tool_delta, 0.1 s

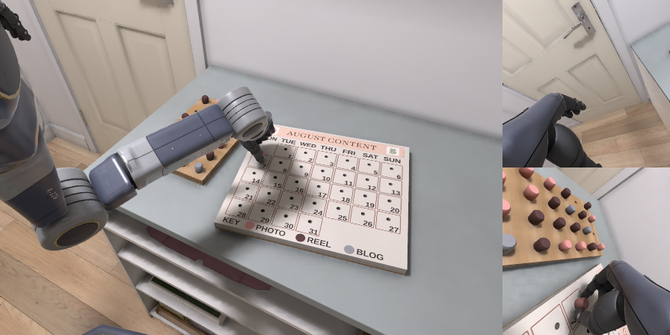R 0 557 605, 29 95 5, -16 0 99, 6, tips 16 31 124, 16 59 125, 7 45 62, -10 43 56, -22 42 51. L -541 347 735, 0 100 0, -23 0 -97, 96, tips 15 12 123, 21 -106 124, 4 -106 125, -13 -107 122, -28 -104 102. Base. Camera 1353, -2 70 71, 100 3 0

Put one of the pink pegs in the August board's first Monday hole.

R500499500500500500499t500499500i500501501m500500501r500500500l500500500 L500500500
